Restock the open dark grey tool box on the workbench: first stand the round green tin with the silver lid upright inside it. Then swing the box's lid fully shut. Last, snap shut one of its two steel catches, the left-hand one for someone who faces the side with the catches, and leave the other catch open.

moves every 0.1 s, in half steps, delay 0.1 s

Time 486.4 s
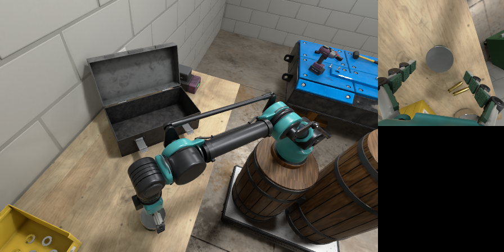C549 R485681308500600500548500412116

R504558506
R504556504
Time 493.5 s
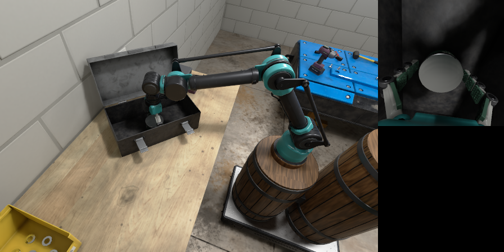C549 R474699421500600500548500412107

R502454500
R504424500
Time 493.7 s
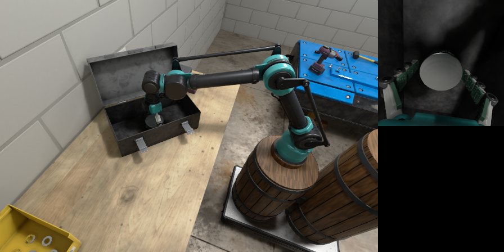C549 R474698421500600500548500412107

R502402502500500502500
R500390504500500506500
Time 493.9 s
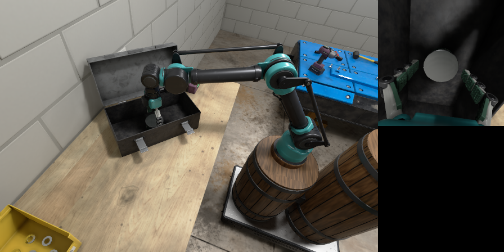C549 R474687421500600500548500412107

R497388510499498510500
R495388516499498516500
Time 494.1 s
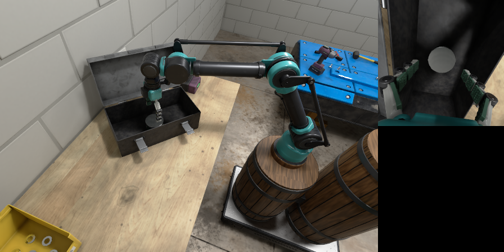C549 R474675422498600500548501412107

R490390521498498522500
R488392525500496528500
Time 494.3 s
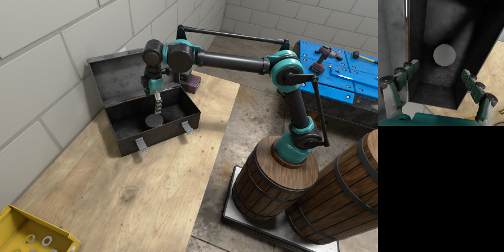C549 R473663424491600499549504413107

R488390527500496530500
R488390527498498530500
